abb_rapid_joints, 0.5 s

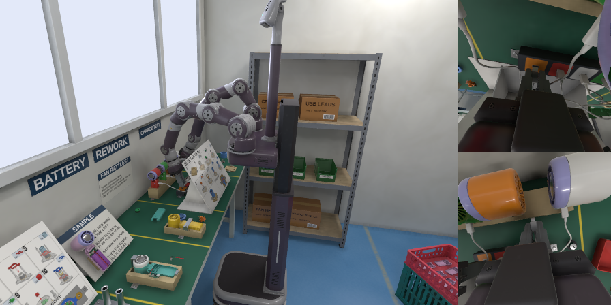R joints -11 28 70 64 33 -10 -23, 499 -125 92, 45 -1 -89, 0 -100 1, 11. L joints -18 74 4 77 8 45 11, 422 46 61, -35 1 -94, -2 -100 -1, 15. Torso joints 835. Base. Camera -110 1337 744, 19 -92 -33, -98 -20 2
T_ROB_R: MoveAbsJ [-11.1,28.3,70.1,63.7,33.4,-9.9,-23.2], vmax, fine, tool0;
T_ROB_R: g_MoveTo 11.5;
T_ROB_L: MoveAbsJ [-18.4,73.9,4.0,77.0,7.8,45.0,11.1], vmax, fine, tool0;
T_ROB_L: g_MoveTo 14.9;
Set_torso [834.6];
Set_base [0.0,0.0,0.0];

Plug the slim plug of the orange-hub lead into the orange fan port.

T_ROB_R: MoveAbsJ [-11.1,28.6,69.8,63.7,33.6,-9.8,-23.4], vmax, fine, tool0;
T_ROB_R: g_MoveTo 0.0;
T_ROB_L: MoveAbsJ [-18.3,75.1,4.0,75.9,7.8,44.9,11.0], vmax, fine, tool0;
T_ROB_L: g_MoveTo 0.2;
Set_base [0.2,0.0,0.0];
